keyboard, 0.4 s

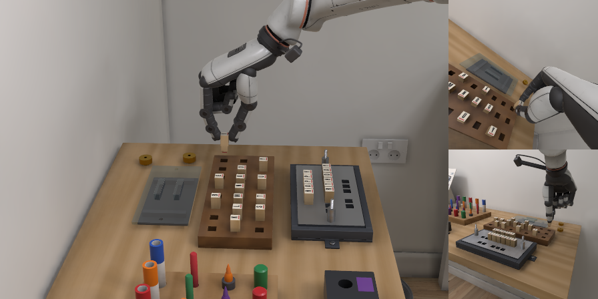R -8 554 1202, -6 100 2, -99 -6 10, 0, tips 21 51 177, 22 83 178, 9 62 97, -14 57 86, -30 58 77. Base. Camera 642, -1 44 90, 100 2 0

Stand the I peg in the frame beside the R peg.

> d37 r15 s48 middle 0 1 -5 ring -1 1 -4 little -1 1 -4
